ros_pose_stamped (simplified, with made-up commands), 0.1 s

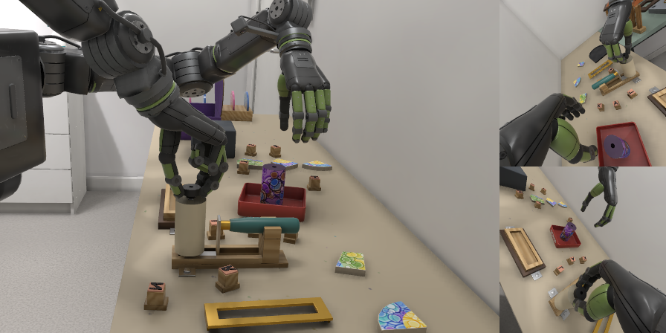R 426 -21 119, 0 0 -100, 72 69 0, 18, tips 16 30 124, 24 64 125, 6 63 126, -10 43 56, -22 41 51. L 542 207 166, -1 0 -100, -44 90 0, 64, tips 15 -7 124, 21 -86 126, 4 -86 125, -13 -87 121, -28 -89 109. Base. Camera 615 -640 358, -16 94 -30, 98 19 6
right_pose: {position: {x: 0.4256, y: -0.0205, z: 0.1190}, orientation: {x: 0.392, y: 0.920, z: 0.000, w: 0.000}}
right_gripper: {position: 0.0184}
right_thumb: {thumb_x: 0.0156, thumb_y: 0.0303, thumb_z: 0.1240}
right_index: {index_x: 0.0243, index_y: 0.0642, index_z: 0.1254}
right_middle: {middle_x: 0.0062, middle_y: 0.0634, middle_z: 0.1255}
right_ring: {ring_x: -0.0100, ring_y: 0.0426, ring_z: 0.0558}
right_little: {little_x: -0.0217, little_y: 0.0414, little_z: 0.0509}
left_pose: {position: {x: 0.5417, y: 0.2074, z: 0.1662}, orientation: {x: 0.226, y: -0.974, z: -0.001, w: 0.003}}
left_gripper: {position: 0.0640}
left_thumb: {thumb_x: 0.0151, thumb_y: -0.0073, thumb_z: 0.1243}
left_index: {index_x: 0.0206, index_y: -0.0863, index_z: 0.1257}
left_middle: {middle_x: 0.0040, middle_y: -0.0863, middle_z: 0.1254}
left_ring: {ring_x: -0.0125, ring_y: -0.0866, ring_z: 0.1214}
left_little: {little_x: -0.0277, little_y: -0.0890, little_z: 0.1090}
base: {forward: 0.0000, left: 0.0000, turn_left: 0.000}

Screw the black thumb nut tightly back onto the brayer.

right_pose: {position: {x: 0.4254, y: -0.0195, z: 0.1212}, orientation: {x: 0.493, y: 0.870, z: 0.001, w: -0.004}}
right_gripper: {position: 0.0033}
right_thumb: {thumb_x: 0.0176, thumb_y: 0.0471, thumb_z: 0.1190}
right_index: {index_x: 0.0229, index_y: 0.0560, index_z: 0.1231}
right_middle: {middle_x: 0.0063, middle_y: 0.0545, middle_z: 0.1223}
right_ring: {ring_x: -0.0105, ring_y: 0.0420, ring_z: 0.0561}
right_little: {little_x: -0.0214, little_y: 0.0415, little_z: 0.0506}
left_pose: {position: {x: 0.5413, y: 0.2081, z: 0.1664}, orientation: {x: 0.227, y: -0.974, z: -0.001, w: 0.003}}
left_gripper: {position: 0.0639}
left_thumb: {thumb_x: 0.0152, thumb_y: -0.0071, thumb_z: 0.1244}
left_index: {index_x: 0.0206, index_y: -0.0861, index_z: 0.1258}
left_middle: {middle_x: 0.0040, middle_y: -0.0867, middle_z: 0.1255}
left_ring: {ring_x: -0.0125, ring_y: -0.0863, ring_z: 0.1213}
left_little: {little_x: -0.0282, little_y: -0.0884, little_z: 0.1093}
base: {forward: -0.0001, left: 0.0001, turn_left: 0.000}
